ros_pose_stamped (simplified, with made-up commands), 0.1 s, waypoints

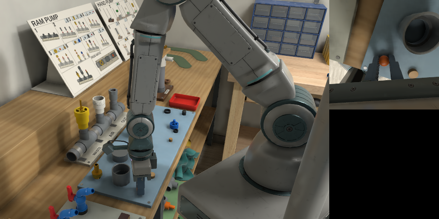R 338 203 809, 0 0 -100, 87 -49 0, 20. Base. Camera -204 589 1433, 67 -57 -48, -64 -77 4
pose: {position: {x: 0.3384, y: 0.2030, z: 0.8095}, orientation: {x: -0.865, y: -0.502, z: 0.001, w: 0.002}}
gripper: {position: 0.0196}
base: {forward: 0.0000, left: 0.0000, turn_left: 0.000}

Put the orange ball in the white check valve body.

pose: {position: {x: 0.3499, y: 0.2012, z: 0.8419}, orientation: {x: -0.865, y: -0.501, z: -0.001, w: 0.001}}
gripper: {position: 0.0000}
base: {forward: 0.0000, left: 0.0000, turn_left: 0.001}
